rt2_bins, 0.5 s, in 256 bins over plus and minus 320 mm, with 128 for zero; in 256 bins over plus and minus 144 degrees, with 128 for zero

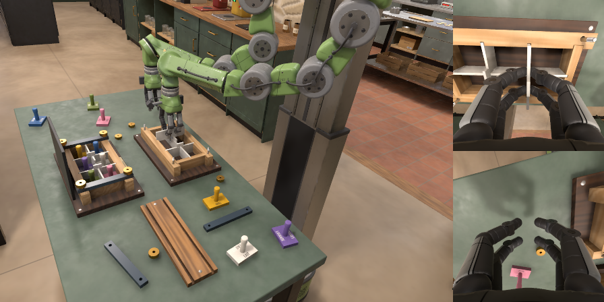R 347 -480 73, 0 0 -100, 19 98 0, 19, tips 19 -18 146, 18 18 147, -18 18 147, -18 -19 146. L 380 -243 83, 0 0 -100, 0 -100 0, 0, tips 19 7 146, 18 -8 146, -18 -8 146, -18 7 146. Base. Camera 839 705 697, -51 -66 -55, -82 56 9

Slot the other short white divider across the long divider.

0 128 128 128 128 128 128 215 128 128 128 128 128 128 128 128 128 128 128 128 128 128 126 128 128 128 254 128 128 128 128 128 128 128 128 128 128 128 128 128 128 128
